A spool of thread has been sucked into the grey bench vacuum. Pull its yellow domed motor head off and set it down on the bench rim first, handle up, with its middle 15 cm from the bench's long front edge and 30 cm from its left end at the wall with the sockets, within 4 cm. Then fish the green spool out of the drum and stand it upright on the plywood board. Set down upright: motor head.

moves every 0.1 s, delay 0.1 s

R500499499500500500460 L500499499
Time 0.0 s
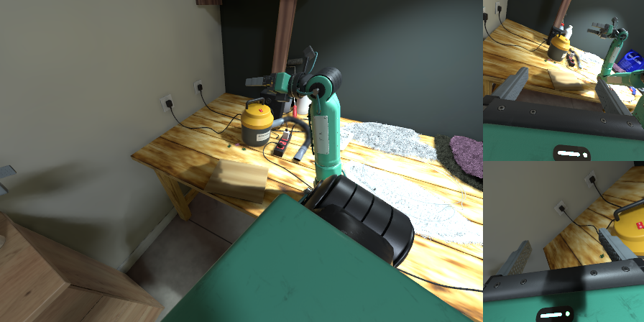C544 R512551402429525565569543559110e580623345 L384561306565513575575473439110e376622209

R504502503498499499460
R510507511495497496460
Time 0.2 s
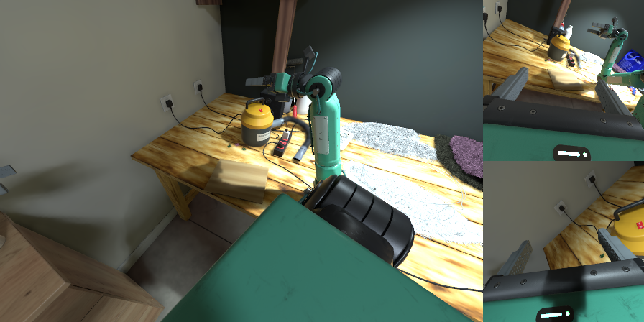C544 R512551403428525565569543559097e580623345 L384561307565513575575473439110e376622209

R517514521491495493460
R524520529488494491460
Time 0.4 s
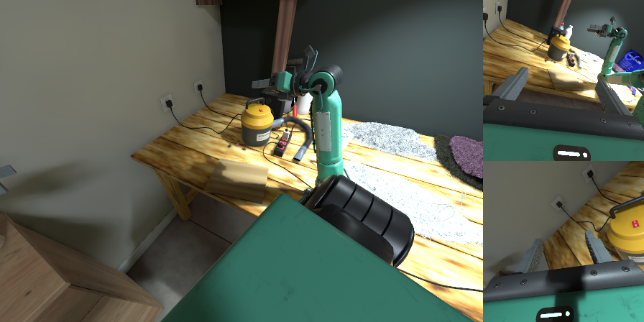C544 R514553406428531562569544558058e581621346 L384561307565513575575473439110e376622209

R528524534487493491460
R529524535487493491500
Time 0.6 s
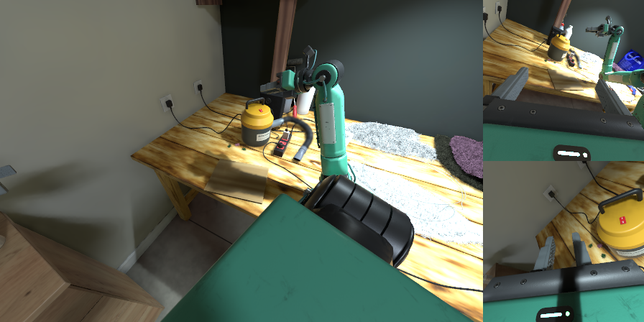C544 R520558414428542555569544557018e585618347 L384561307565513575575473439110e376622209

R529523536488492491500
R529523536489492492500
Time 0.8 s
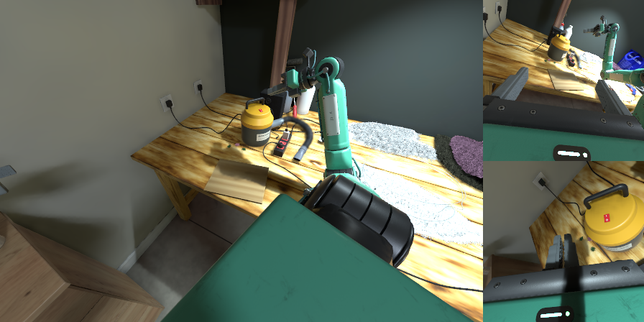C544 R526564422428552546569546557004e588613348 L384561307565513575575473439110e376622209

R529523537491493494500
R528521536493493496500
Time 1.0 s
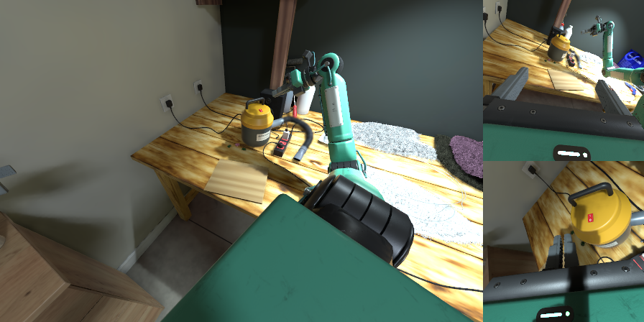C544 R533570431428559536568547557004e591608350 L384561307565513575575473439110e376622209

R528520537496493499500
R527519538500493503500e497483512
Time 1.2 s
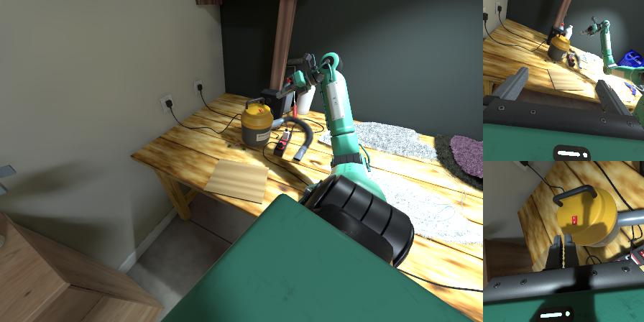C544 R539575439428563529565548559004e593602353 L384561306565513575575473439110e376622209

R525521538503493507500e492489512
R523524537506493511500e489493512
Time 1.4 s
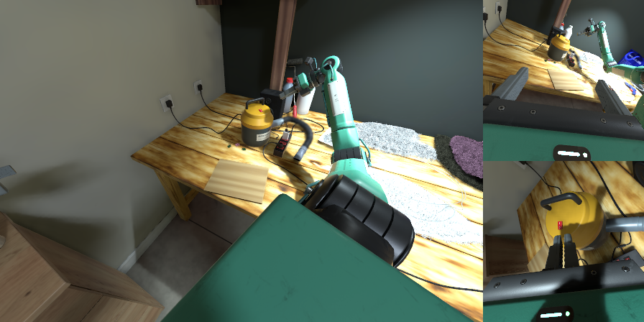C544 R545580448424560525560550562004e592598355 L384561306565513575575473439110e376622209

R519530532508494512500e486498511
R513538525508494512500e483502510
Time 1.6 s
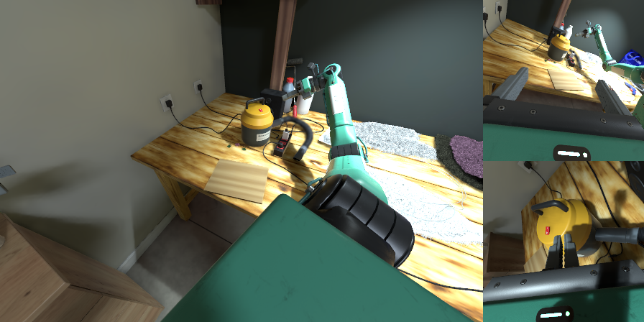C544 R551585456418552523552552568004e590596358 L384560306565513575575473439110e376622209

R506545517507495511500e482506508
R500548510506496509500e482509506
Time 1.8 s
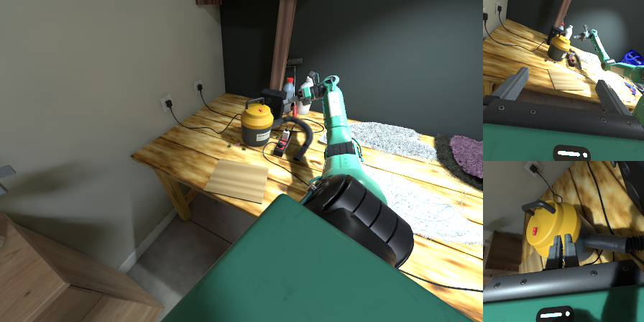C544 R553595460412543521544553573004e587596360 L384561306565513575575473439110e376622209

R498542504505497506500e485509504
R497530500503498504500
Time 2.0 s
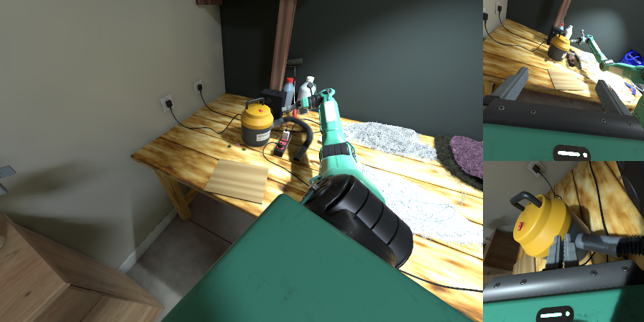C544 R553606462409537520538553576004e583599361 L384561306565513575575473439110e376622209

R498516499502499502500
hold
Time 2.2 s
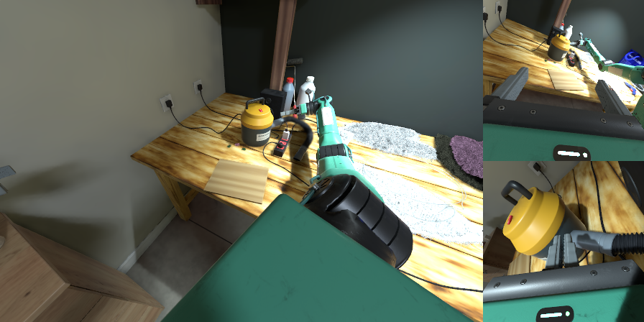C544 R553612462408534519536552578004e581600361 L384561306565513575575473439110e376622209

hold
hold
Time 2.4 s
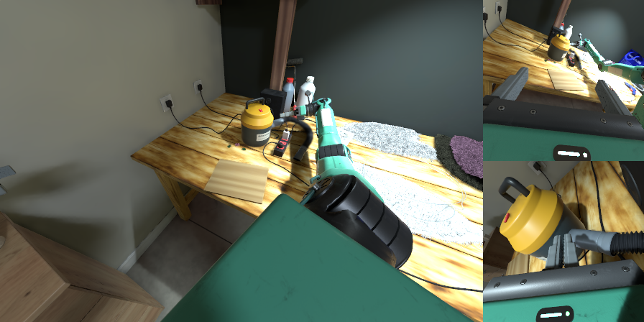C544 R553613463408534519535552578004e580600362 L384561306565513575575473439110e376622209

hold
hold
R500497497
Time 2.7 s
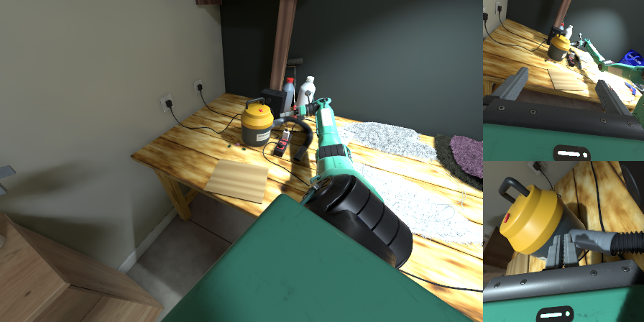C544 R553612463408534519536552578004e580600362 L384561306565513575575473439110e376622209

hold
hold
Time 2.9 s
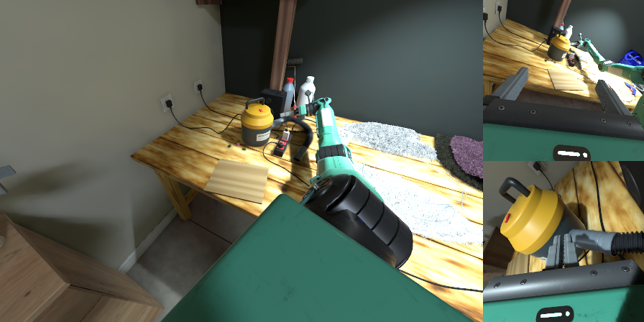C544 R553612462408534519536552578004e581601361 L384561306565513575575473439110e376622209

hold
R491505499500501500500
R481512500
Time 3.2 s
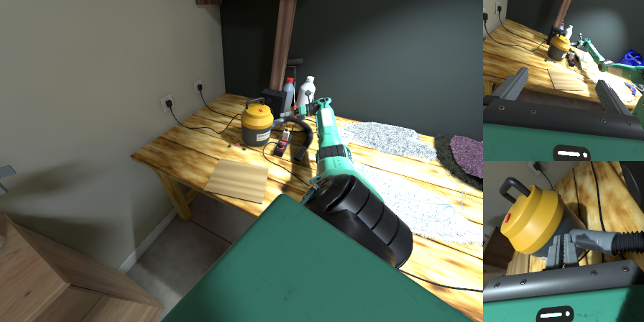C544 R553612462408534519536552578004e581601361 L384561306565513575575473439110e376622209

R477516500500501500500
R478515500
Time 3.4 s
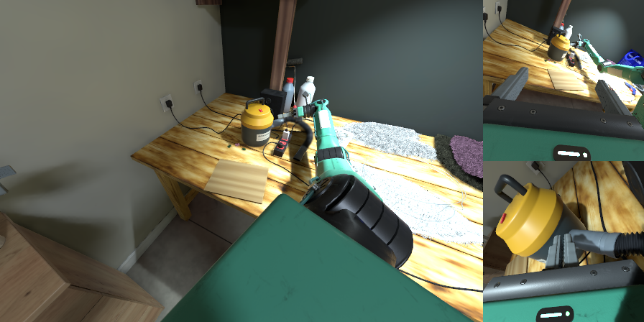C544 R549615463408534520536552577004e579603361 L384561306565513575575473439110e376622209

R482510499500501500500
R487503499500501500511
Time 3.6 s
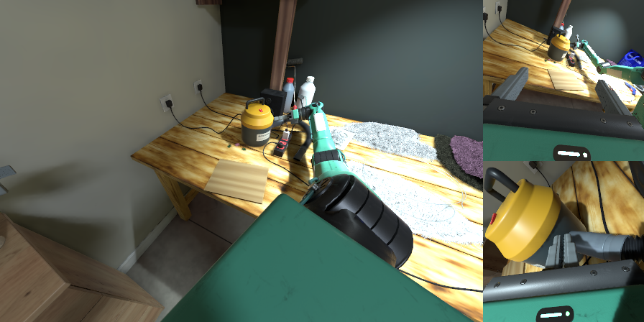C544 R544619463408534521537552577004e577606360 L384561306565513575575473439110e376622209

R494499498
R498499498
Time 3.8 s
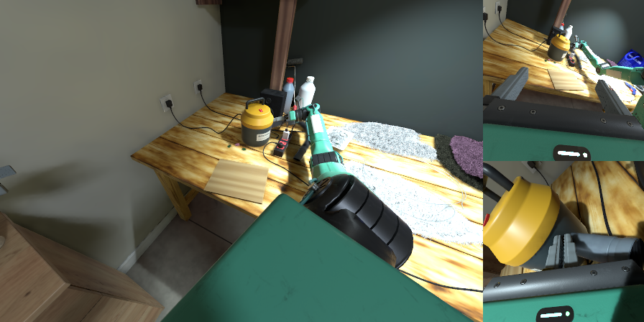C544 R541620463409534521537552577009e576608359 L384561306565513575575473439110e376622209

hold
R499499499500500500518
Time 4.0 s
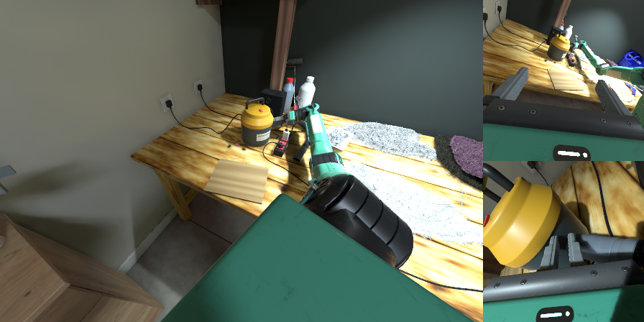C544 R541620463409534521538552577015e576608359 L384561306565513575575473439110e376622209

R499498499499500501500
R499499499498500501500
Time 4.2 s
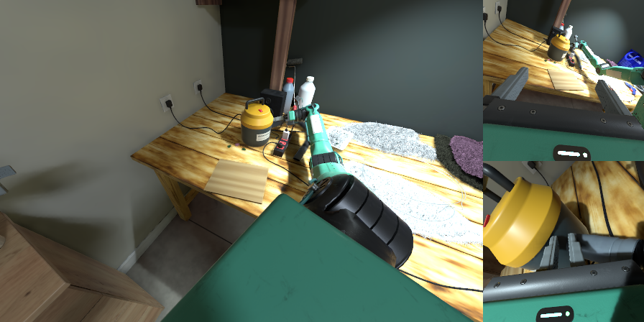C544 R541620463408534521537552577021e576608360 L384561306565513575575473439110e376622209

R498498499493500502500
R498496498489500504500
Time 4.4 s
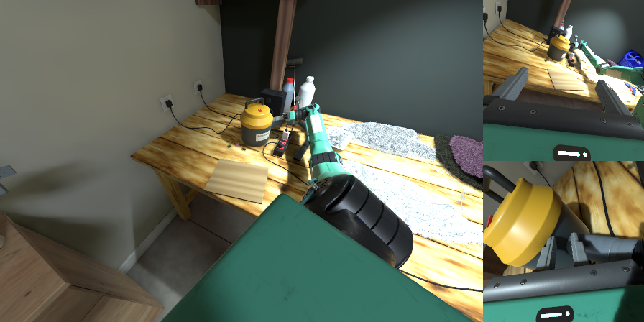C544 R541620463408533521536554576024e576608360 L384561306565513575575473439110e376622209

R499498499491500503500
hold
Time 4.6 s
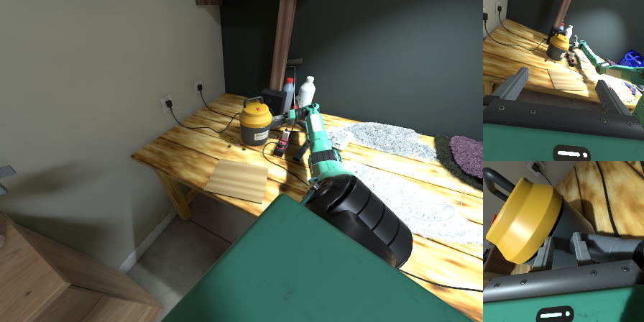C544 R540619463407531518534561572033e575606362 L384561306565513575575473439110e376622209

R500500499
hold
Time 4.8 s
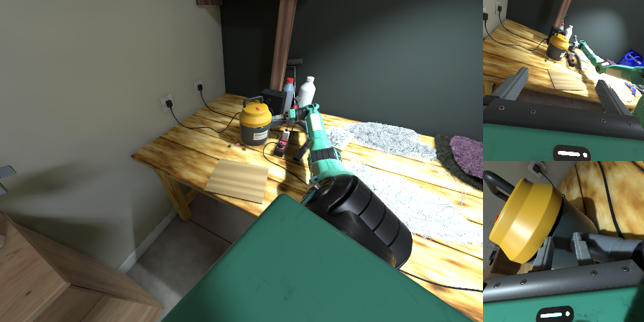C544 R540618463406530517533563570033e575605362 L384561306565513575575473439110e376622209

R500501499500500499476
R500502499
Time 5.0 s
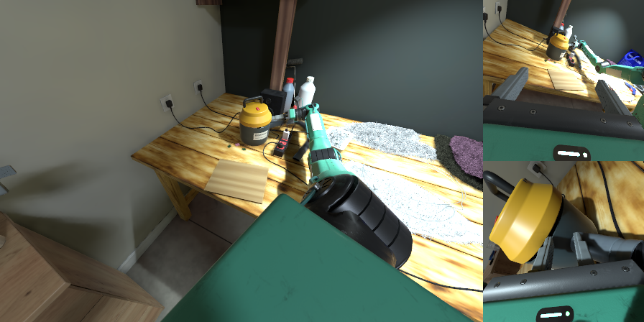C544 R540618463406531517533563570033e575605362 L384561307565513575575473439110e376622209

R500503499
R503500499 L500499498
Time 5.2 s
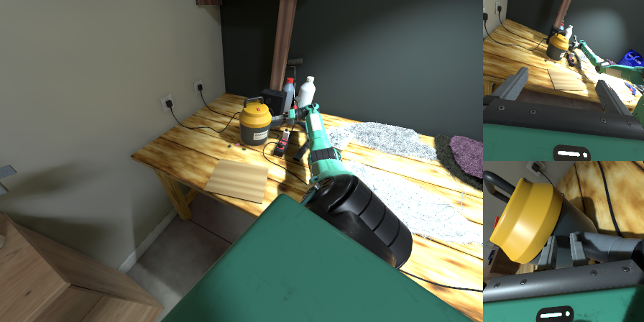C544 R540619463407531517534563570011e574605362 L384561307565513575575473439110e376622209

R506498498500501500500 L500499497
R512493499499503500500
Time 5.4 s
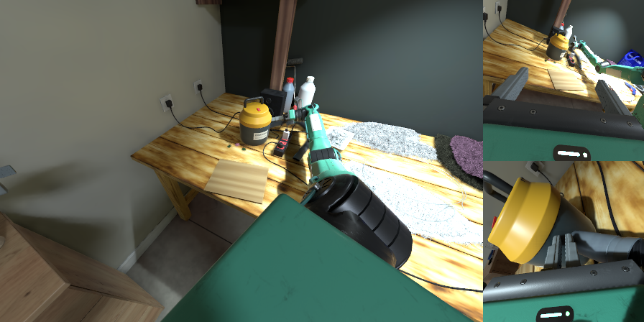C544 R541620463407531517534563570007e575605362 L384561306565513575575473439110e376622209

R516489501497505500500
R513483503493508499500
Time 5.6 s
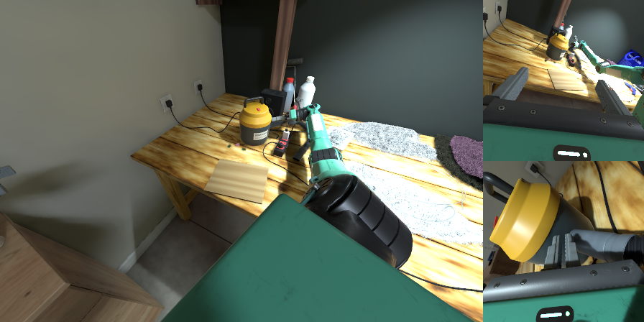C544 R543619463407531519535563569007e576605361 L384561306565513575575473439110e376622209

R505478505491512498500e507506493
R501476505490515497500e507508491
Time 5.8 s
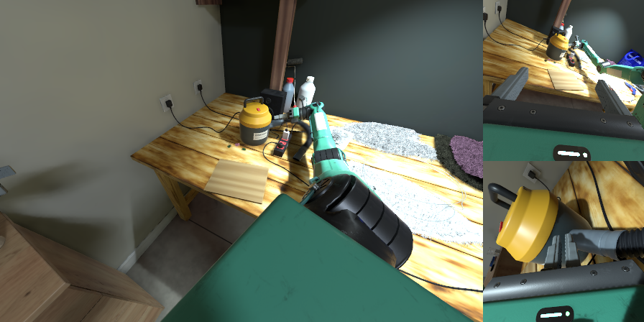C544 R546616464408533522539566564007e578605360 L384561306565513575575473439110e376622209

R499476504490515497531
R499476504490515498500
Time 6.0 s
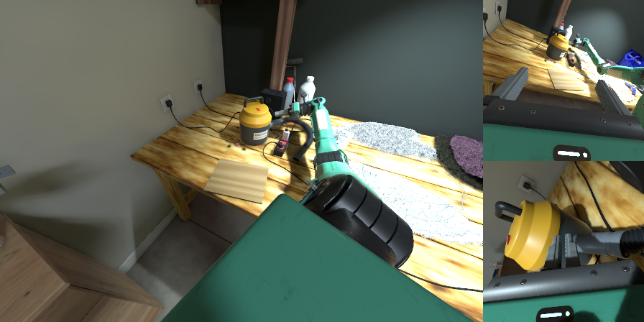C544 R546611466412537530547570554007e580607358 L384561306565513575575472439110e376622209

R499477504490515498500
R499477504490515498500
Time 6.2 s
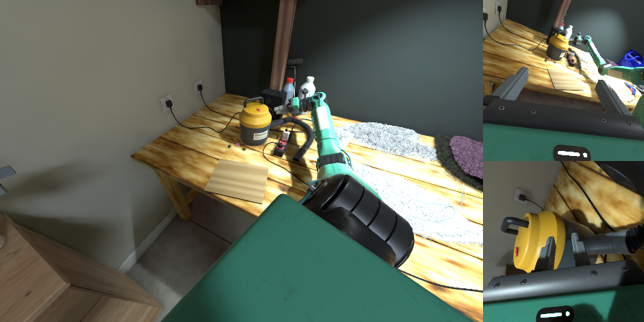C544 R546606467416541537554573543037e582607357 L384561306565513575575473439110e376622209

R498476504489515498500
R498478503489515498500
